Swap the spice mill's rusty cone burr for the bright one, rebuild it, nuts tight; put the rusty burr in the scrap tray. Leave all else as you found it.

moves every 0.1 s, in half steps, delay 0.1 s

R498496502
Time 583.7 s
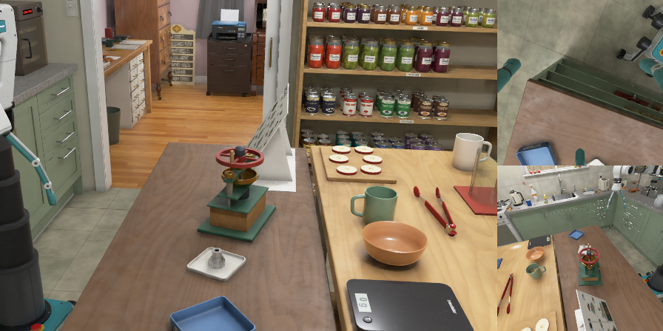C522 R382614474500600500519500598175t500404700i583548700m417548700e290548478

R499488504500504500500t500506500i495497500m505497500
R499474504500508500500t500512500i490494500m510494500
R501454506500516500500t500512500i490494500m510494500
R505438511500526500500t500511500i491495500m509495500
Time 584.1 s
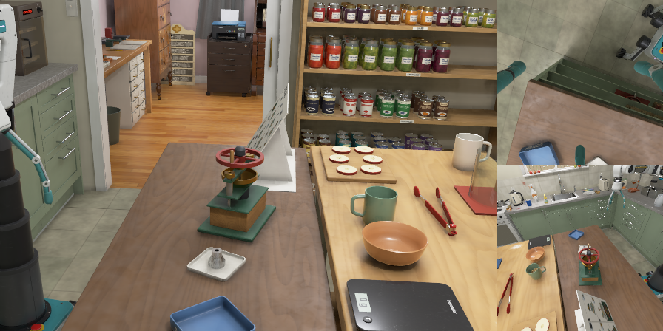C522 R382610475500600500523500597156t500416700i573542700m427542700e291548478

R516442525500536500500t500511500i490495500m510495500
R535458546500542500500t500511500i491495500m509495500
R552476568500552500500t500511500i491495500m509495500
R568488585500564500500t500511500i491494500m509494500
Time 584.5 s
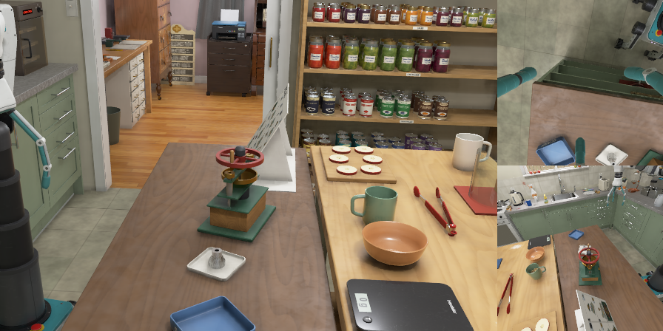C522 R387603481500600500545500589129t500430700i562536700m438536700e297549477

R574494594500576500500t500511500i491494500m509494500
R577496598500582500500t500511500i490494500m510494500
R574498596500588500500t500511500i490495500m510495500
R574498594500590500500t500511500i490495500m510495500e596518510
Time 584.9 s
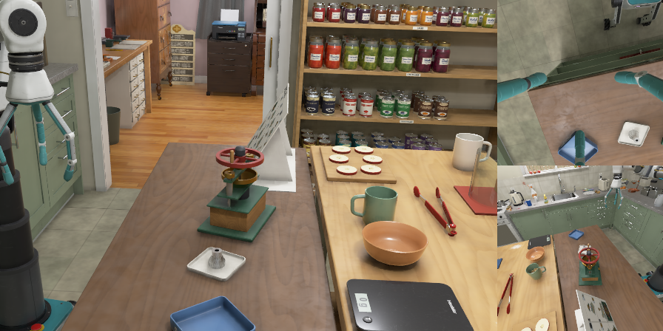C522 R402602498500600500584500554096t500447700i547528700m453527700e314553477

R571498591500592500500t500512500i490494500m510494500e591514513
R571498589500594500500t500512500i490494500m510494500e594510518
R571496589500594498500t500512500i490494500m510494500e593510523
R569498589500594498500t500512500i489494500m511494500e590508525
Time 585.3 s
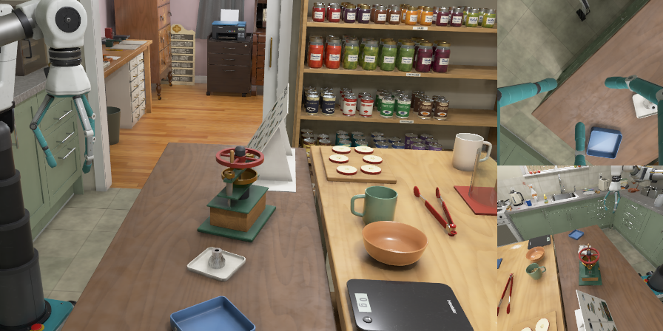C522 R414603513500600499600500503065t500463700i535520700m465520700e331555480

R569496589500596498500t500513500i489494500m511494500e586502528
R569498589500596500500t500506500i489494500m511494500e585486531
R569496589500596498500t500505500i495497500m505497500
R569498589500596498500i499499499m501499499e580480538
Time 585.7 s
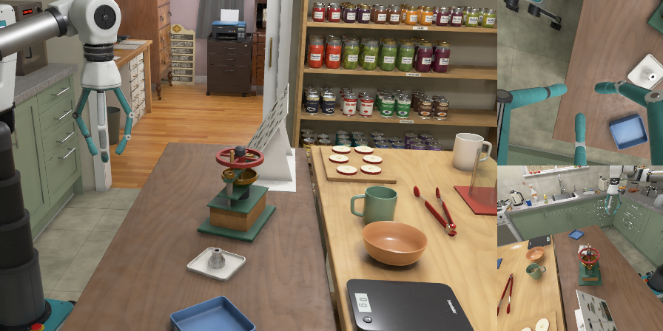C522 R425603526499600499590500456042t500472700i524514700m476514700e347554485

R569496589500596498500t500510498i491494497m509494497e576478541
R569498589500594498500t500501500i498499500m502499500
R571498591500592498500t500498500
R573498592500592498500
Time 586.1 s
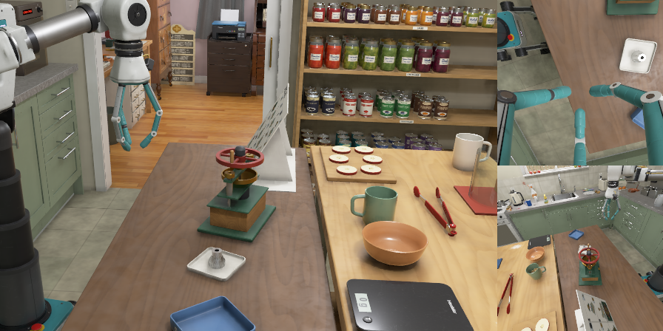C522 R437603541499600499553500415035t500476699i521512699m479512699e362551494

R573496592500590498500
R574498596500586498500
R577498598500582498500e576490576
R580498601500578498500e573488582
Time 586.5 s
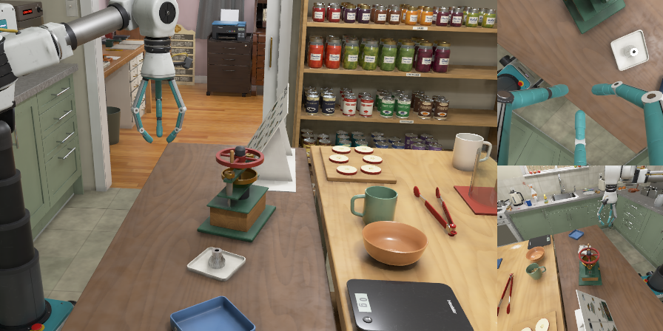C522 R452603558499600500499500400038t500475699i522513700m478513700e376550507

R577496598500570498500
R569496591500560498500
R555498574500544498500
R538498553500530498500
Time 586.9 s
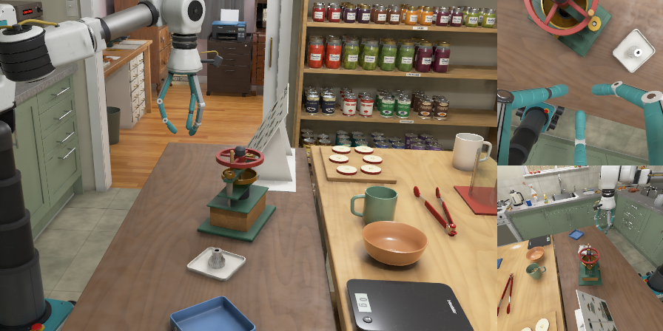C522 R463603573499600500466499406038t500475699i522513700m478513700e388548522

R523498532500516498500
hold
hold
hold
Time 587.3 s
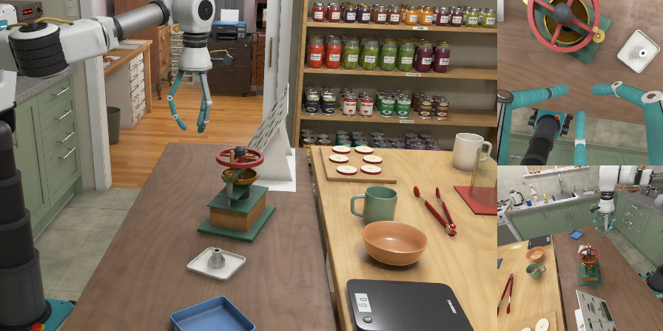C522 R466603575499600500461499408038t500475699i522513700m478513700e390548526

R497498503500500498500
hold
hold
B501499501
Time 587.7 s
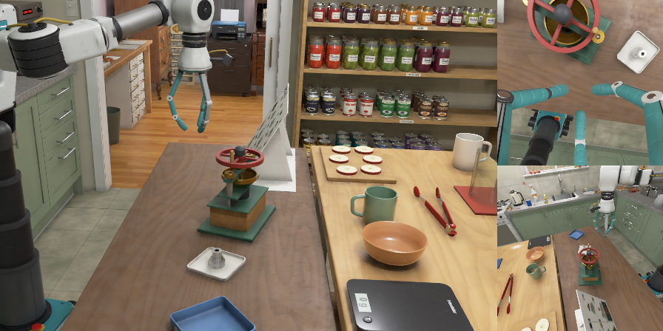C522 R466603575500600500461500408038t500475699i522513700m478513700e390548526

B505492509
B513480523
B521468537
B528459547
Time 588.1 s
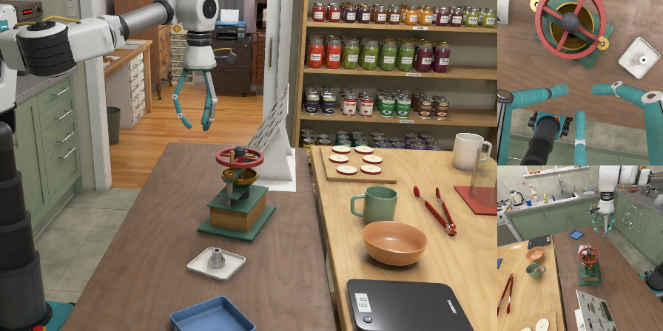C522 R474602579500600499469499405038t500475699i522513700m478513700e400548522

B532454552
B533453553
B530458549
B524467541
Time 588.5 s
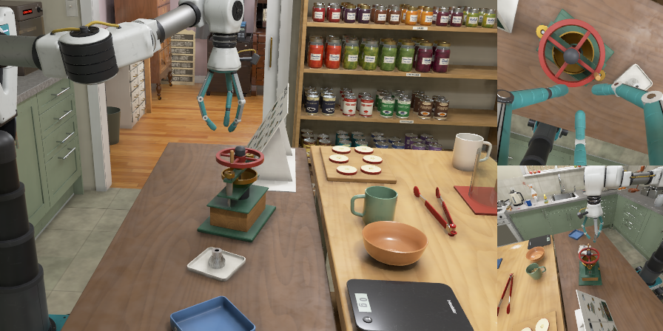C522 R488603579500600500482500402038t500475699i522513700m478513700e424548515

B516478528
B507491513
hold
hold
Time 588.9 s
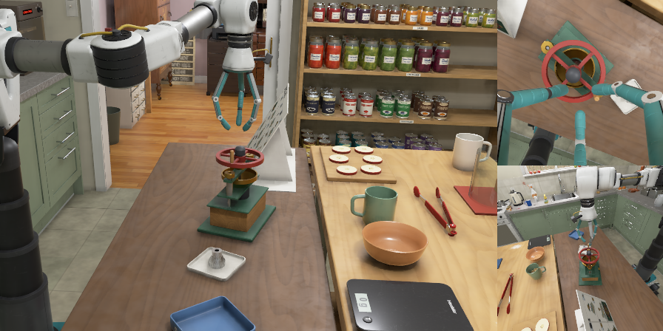C522 R492603583500600500487500401038t500475699i522513700m478513700e433548517

R497496507
hold
hold
hold
